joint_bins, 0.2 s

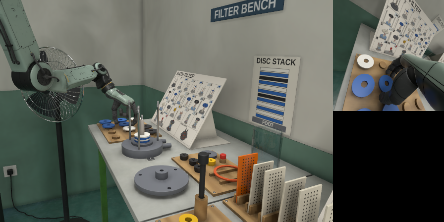R joints -76 12 82 -36 -86 76, 311 473 26, -1 0 -100, 100 0 -1, 62, tips 19 15 149, 31 97 150, 8 96 150, -13 48 79. Torso joints 769. Base. Camera 657 -651 353, -13 97 -23, 99 13 1

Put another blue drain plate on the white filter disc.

128 128 126 128 130 129 106 128 134 128 128 122 128 128 122 128 128 128 128 128 128 128 128
